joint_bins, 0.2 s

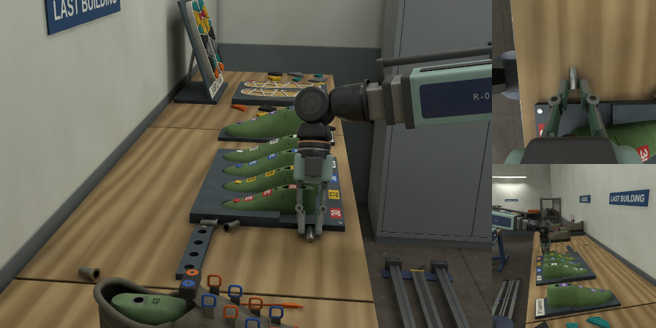R joints 14 79 14 14 24 -85 -107, 516 -16 20, 0 42 -91, 100 0 1, 18. Torso joints 682. Camera 547 1041 517, 8 -94 -34, -100 -9 2

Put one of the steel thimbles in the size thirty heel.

128 128 128 128 128 128 128 1 128
